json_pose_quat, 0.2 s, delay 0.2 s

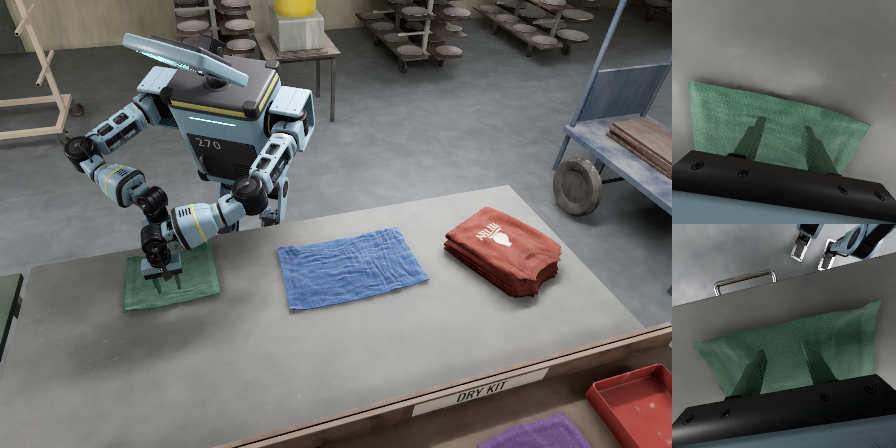R 405 -96 862, 0 1 -100, -55 83 0, 50. L 564 10 862, 0 0 -100, 55 -83 0, 50. Base. Camera 1360 771 2004, -73 -19 -66, -28 96 3
{"right": {"position": [0.405, -0.096, 0.862], "rotation": [0.003, -0.289, 0.957, 0.003], "gripper": 0.050}, "left": {"position": [0.564, 0.010, 0.862], "rotation": [0.002, -0.957, -0.289, -0.001], "gripper": 0.050}, "base": [0.000, 0.000, 0.000]}

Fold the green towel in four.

{"right": {"position": [0.403, -0.098, 0.825], "rotation": [0.004, -0.289, 0.957, 0.004]}, "left": {"position": [0.562, 0.008, 0.825]}}
